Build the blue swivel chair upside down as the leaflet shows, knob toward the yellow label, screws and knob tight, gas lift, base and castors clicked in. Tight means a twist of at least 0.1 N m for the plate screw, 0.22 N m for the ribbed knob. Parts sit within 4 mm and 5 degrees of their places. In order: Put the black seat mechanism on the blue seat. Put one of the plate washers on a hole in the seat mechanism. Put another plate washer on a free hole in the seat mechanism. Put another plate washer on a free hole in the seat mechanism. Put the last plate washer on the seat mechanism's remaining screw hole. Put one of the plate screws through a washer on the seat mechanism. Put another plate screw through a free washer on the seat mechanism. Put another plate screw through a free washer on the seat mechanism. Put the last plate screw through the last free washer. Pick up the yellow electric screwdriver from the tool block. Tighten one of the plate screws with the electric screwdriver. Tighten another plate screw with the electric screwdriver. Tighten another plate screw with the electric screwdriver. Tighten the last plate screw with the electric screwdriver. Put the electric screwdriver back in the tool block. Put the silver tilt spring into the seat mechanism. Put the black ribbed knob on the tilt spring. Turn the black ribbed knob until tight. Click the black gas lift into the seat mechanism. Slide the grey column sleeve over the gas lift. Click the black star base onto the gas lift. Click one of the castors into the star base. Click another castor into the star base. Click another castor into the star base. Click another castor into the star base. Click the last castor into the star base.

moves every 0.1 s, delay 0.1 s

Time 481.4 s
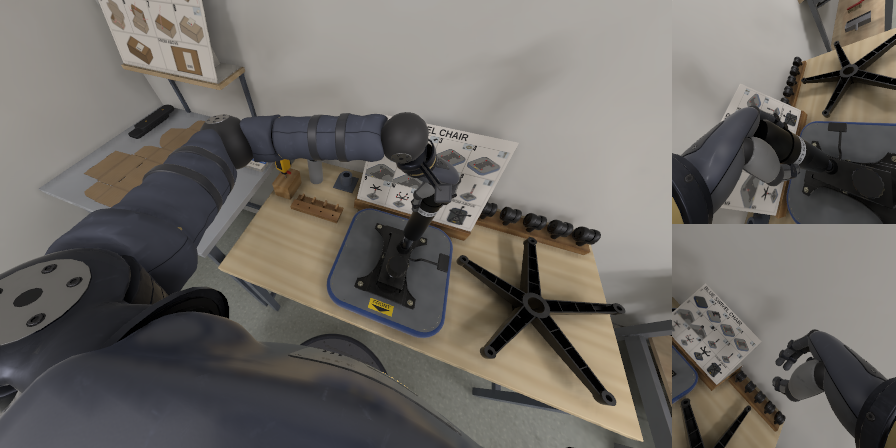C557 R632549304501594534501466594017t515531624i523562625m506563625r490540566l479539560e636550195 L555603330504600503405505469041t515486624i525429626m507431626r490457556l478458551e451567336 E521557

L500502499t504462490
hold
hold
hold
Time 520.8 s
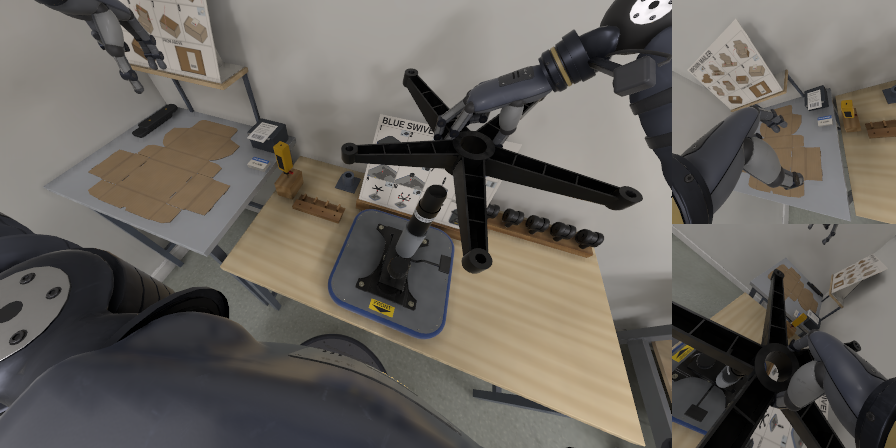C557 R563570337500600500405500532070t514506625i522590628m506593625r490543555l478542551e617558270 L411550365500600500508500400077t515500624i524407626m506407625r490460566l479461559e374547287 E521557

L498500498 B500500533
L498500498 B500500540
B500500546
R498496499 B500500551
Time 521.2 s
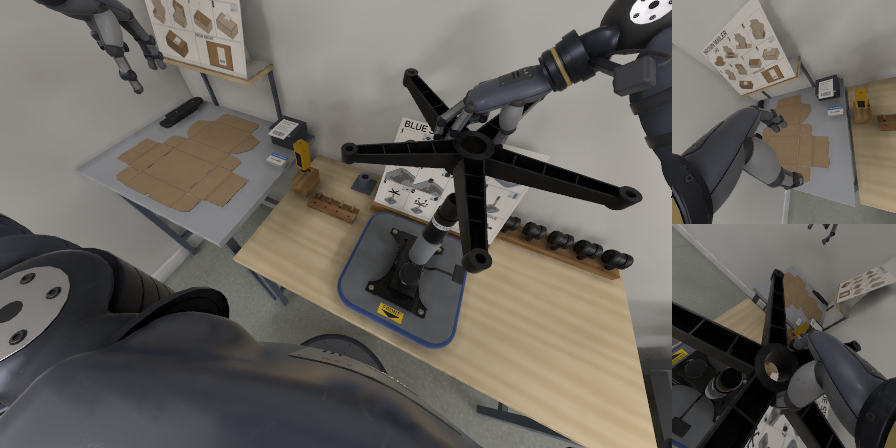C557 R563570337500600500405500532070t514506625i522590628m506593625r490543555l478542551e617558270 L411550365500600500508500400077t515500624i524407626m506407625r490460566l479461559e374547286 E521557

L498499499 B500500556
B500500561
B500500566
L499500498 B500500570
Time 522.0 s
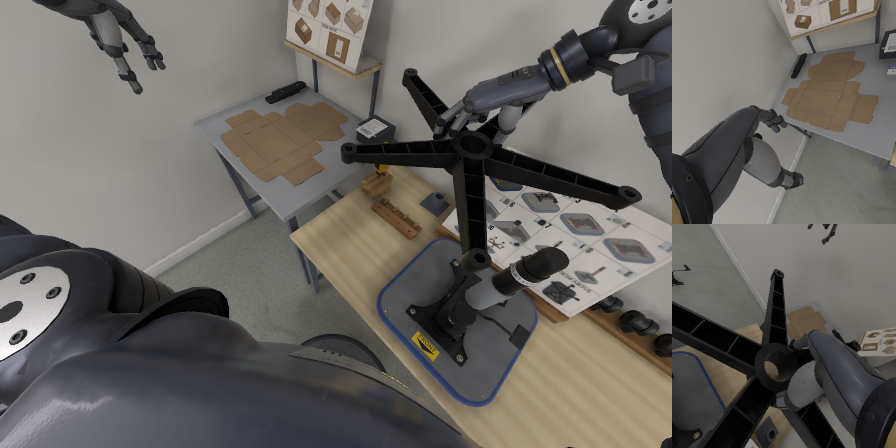C557 R562570337500600500405500532070t514506625i522590628m506593625r490543555l478542551e617558270 L411550365500600500508500400077t515500624i524407626m506407625r490460566l479461559e374547286 E521557

L499499498 B500500583
R499496498 B500500585
L499499498500499500500 B500500585
B500500585
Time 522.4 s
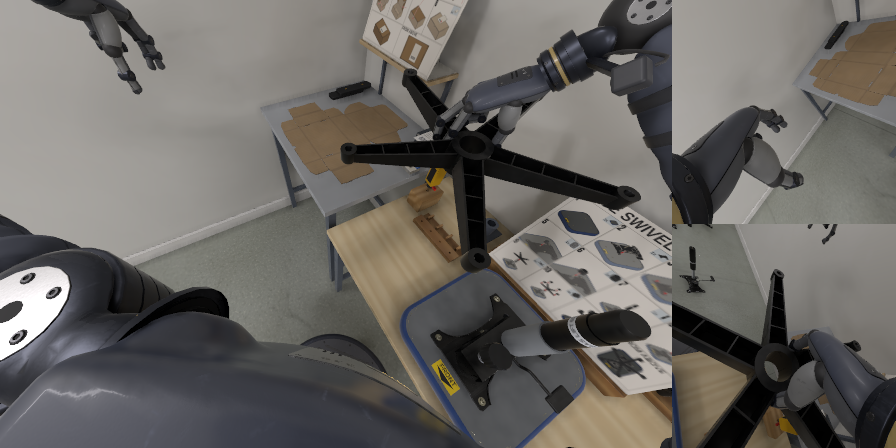C557 R562570337500600500405500532070t514506625i522590628m506593625r490543555l478542551e617558270 L410550365500600500508500400077t515500624i524407626m506407625r490460566l479461559e374547286 E521557

B500500584
B500500583
B500500581
B500500579
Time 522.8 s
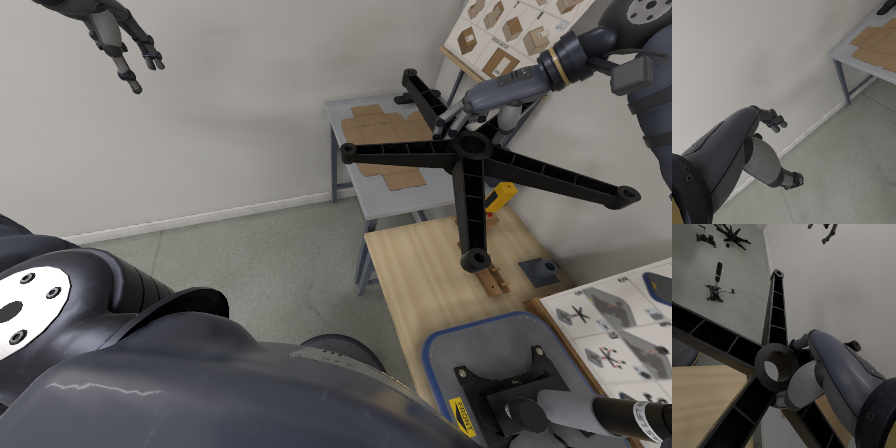C557 R562570337500600500405500532070t513506625i522590628m506593625r490543555l478542551e617558270 L410550365500600500509500400077t515500624i524407626m506407625r490460566l479461559e374547286 E521557

B500500576
B500500573
B500500569
Rt505548489 B500500564
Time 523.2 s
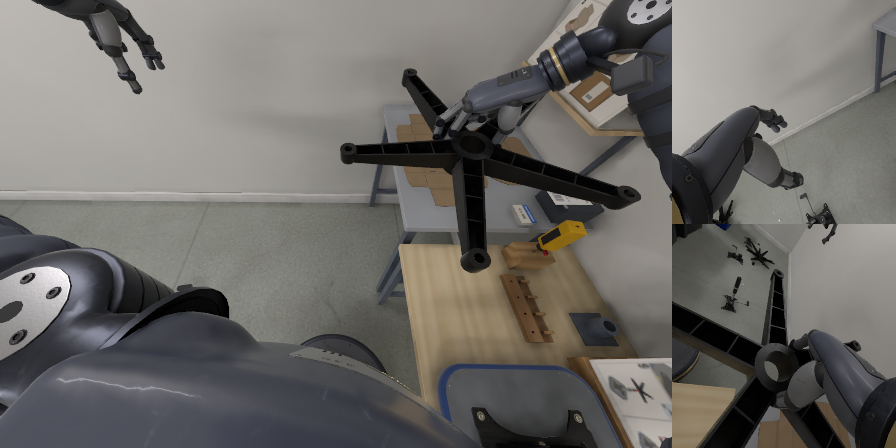C557 R562570337501600500405500532070t513506625i522590628m506593625r490543555l478542551e617558270 L410550365501600500509500400077t515500624i524407626m506407625r490460566l479461559e374547286 E521557

B500500559
L501499499 B500500555
B500500550
B500500544
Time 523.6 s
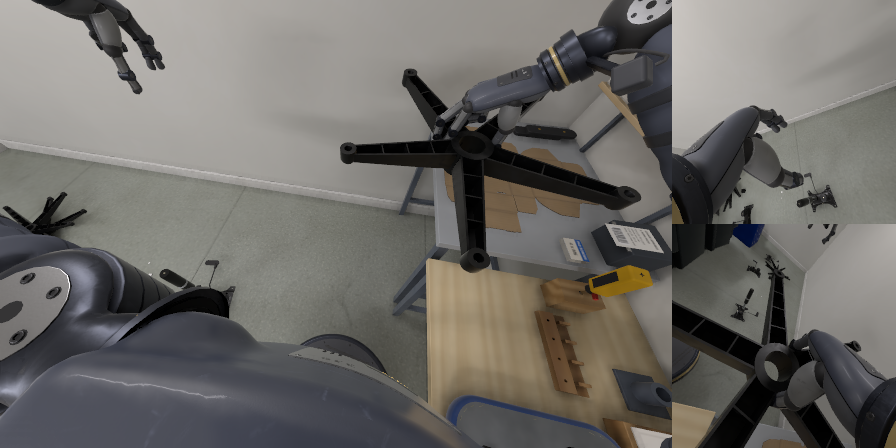C557 R562570337501600500405500532070t514506625i522590628m506593625r490543555l478542551e617558270 L411550365500600500509500400077t515500624i524407626m506407625r490460566l479461559e374547286 E521557

R501496498 B500500537
B500500531
L501499499 B500500524
B500500518
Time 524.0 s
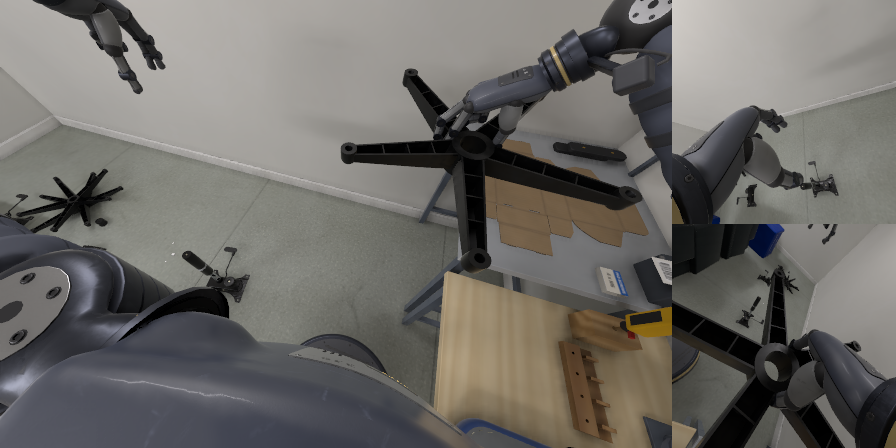C557 R563569337501600500405501532070t514506625i522590628m506593625r490543555l478542551e617558270 L411550365501600500509500400077t515500624i524407626m506407625r490460566l479461559e375547286 E521557

R501497499 L501500500500501500500 B500500511
B499500504
B493500500
B481500499
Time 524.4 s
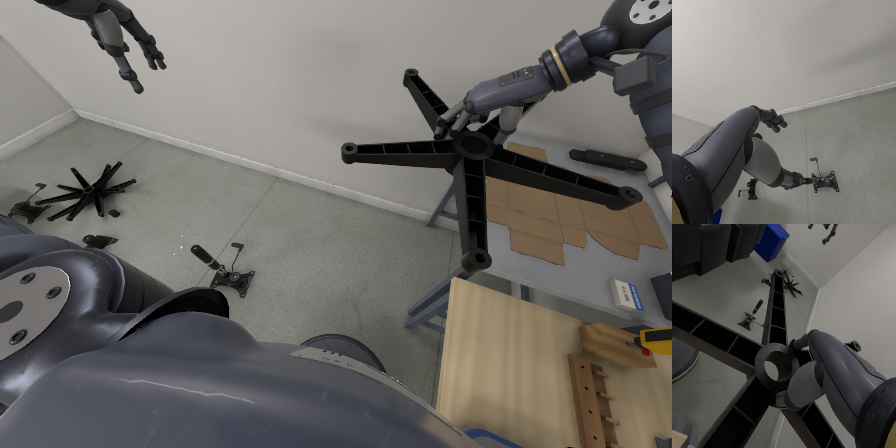C557 R563570337501600500405501532070t514506625i522590628m506593625r490543555l478542551e617558270 L411550365501600500508500400077t515500624i524407626m506407625r490460566l479461559e375547286 E521557

B468500500
B457500500
B448500500
B441500500
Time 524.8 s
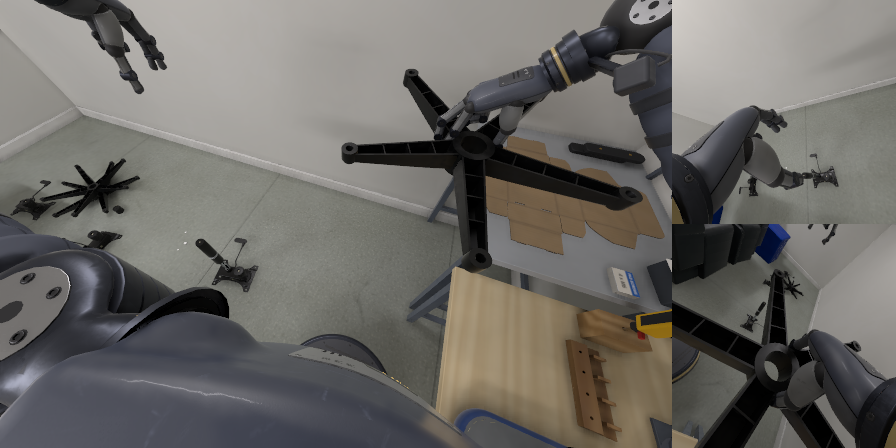C557 R563570337500600500405500532070t514506625i522590628m506593625r490543555l478542551e617558269 L411550365500600499508499400077t515500624i524407626m506407625r490460566l479461559e374547286 E521557

L500499498 B438500500
B438500500
B441500500
B447500500
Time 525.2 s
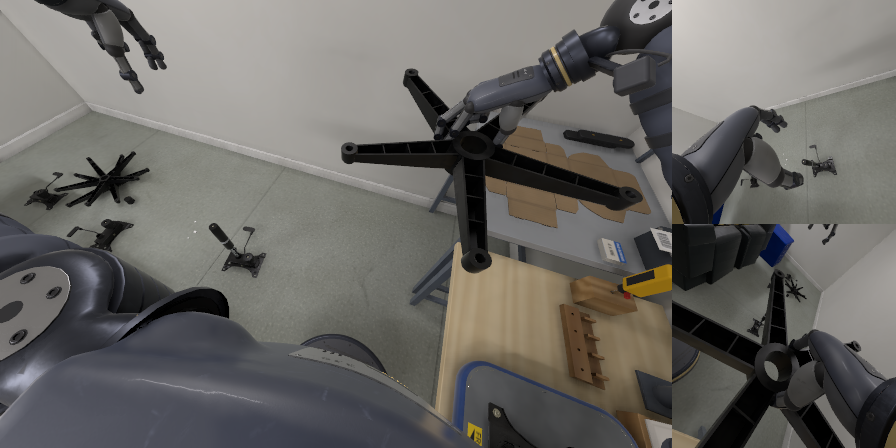C557 R563570337500600500405500532070t514506625i522590628m506593625r490543555l478542551e617558270 L411550365500600500508500400077t515500624i524407626m506407625r490460566l479461559e374547287 E521557

B455500500
B466500501
B479500501
B492500499
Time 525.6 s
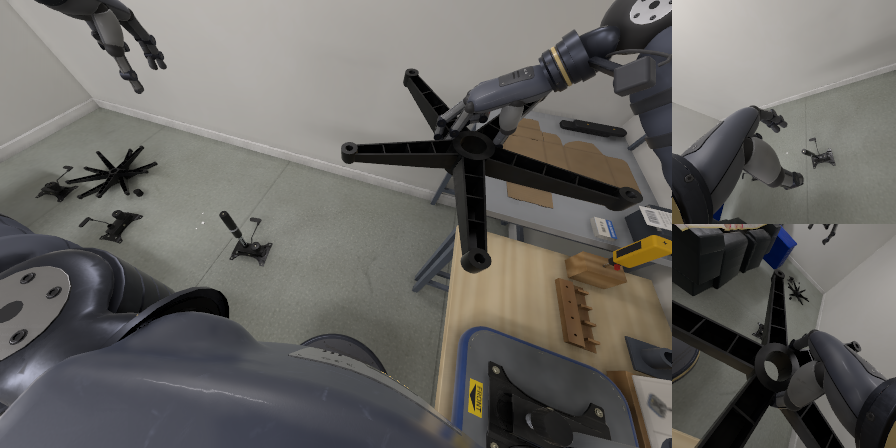C557 R563569337501600501405500532070t514506625i522590628m506593625r490543555l478542551e618558271 L411549365501600500508500400077t515500624i524407626m506407625r490460566l479461559e375547288 E521557

B499500494
B501500486
B501500476
L501498497 B500500466
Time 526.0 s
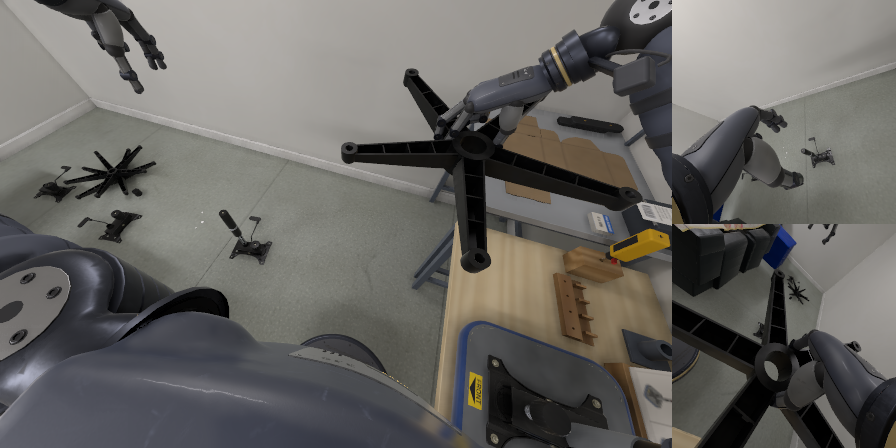C557 R563570337501600500405500532070t514506625i522590628m506593625r490543555l478542551e617558269 L411550365501600500508500400077t515500624i524407626m506407625r490460566l479461559e375547286 E521557

R501495496 B500500457
B500500450
R501497499 B500500443
L501500500 B500500437
